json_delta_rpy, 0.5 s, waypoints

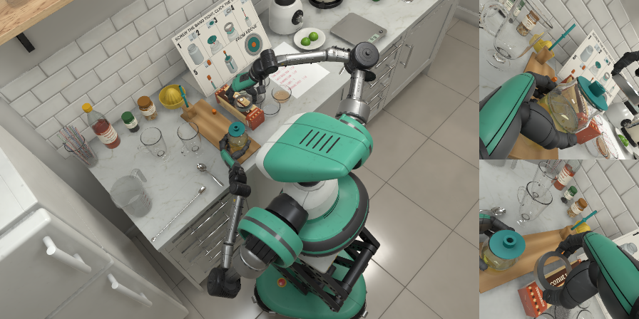R 456 -185 1106, 1 0 -100, 85 52 1, 64, tips 15 8 124, 24 87 125, 6 87 125, -10 42 56, -22 41 51. L 425 -89 989, 21 -97 -8, -98 -21 1, 73, tips 15 -3 125, 21 -90 125, 4 -91 125, -13 -92 121, -27 -89 109. Base. Camera -217 461 2229, 40 -33 -85, -78 -62 -12

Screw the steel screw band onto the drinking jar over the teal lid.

{"right": {"position": {"x": -0.9, "y": 88.6, "z": -11.4}, "rotation": {"roll": -0.3, "pitch": 1.0, "yaw": 0.0}, "grip": 0.51, "thumb": {"thumb_x": 2.6, "thumb_y": 39.5, "thumb_z": -8.7}, "index": {"index_x": -1.8, "index_y": -19.1, "index_z": -1.8}, "middle": {"middle_x": 0.0, "middle_y": -20.1, "middle_z": -4.0}, "ring": {"ring_x": -0.1, "ring_y": -0.2, "ring_z": 0.1}, "little": {"little_x": 0.5, "little_y": -0.4, "little_z": 0.3}}, "left": {"position": {"x": 0.2, "y": 0.5, "z": 0.3}, "rotation": {"roll": -0.2, "pitch": 0.3, "yaw": 0.0}, "grip": 0.60, "thumb": {"thumb_x": 2.0, "thumb_y": -40.5, "thumb_z": -6.4}, "index": {"index_x": -0.8, "index_y": 20.6, "index_z": -0.9}, "middle": {"middle_x": 0.3, "middle_y": 11.9, "middle_z": -0.9}, "ring": {"ring_x": 0.9, "ring_y": 6.0, "ring_z": 0.0}, "little": {"little_x": -0.4, "little_y": 1.7, "little_z": -0.1}}, "base": {"forward": 0.1, "left": 0.2, "turn_left": 0.0}}
